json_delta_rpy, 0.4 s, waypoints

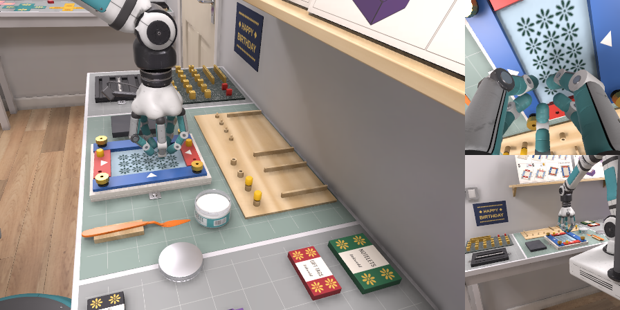R 484 -79 65, 0 2 -100, 100 -3 0, 29, tips 0 -22 146, 21 -7 147, 13 18 147, -13 18 146, -22 -7 146. Base. Camera 230 -668 462, 51 66 -55, 81 -58 6

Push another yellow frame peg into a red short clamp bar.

{"arm": {"position": {"x": 92.7, "y": -115.6, "z": -6.8}, "rotation": {"roll": -0.8, "pitch": -0.5, "yaw": 0.0}, "thumb": {"thumb_x": 0.0, "thumb_y": -0.3, "thumb_z": -0.6}, "index": {"index_x": -0.1, "index_y": 0.1, "index_z": 0.0}, "middle": {"middle_x": -0.2, "middle_y": 0.0, "middle_z": 0.0}, "ring": {"ring_x": -0.4, "ring_y": -0.2, "ring_z": -0.6}, "little": {"little_x": 0.2, "little_y": -0.1, "little_z": -0.2}}, "base": {"forward": 0.0, "left": -0.1, "turn_left": 0.0}}
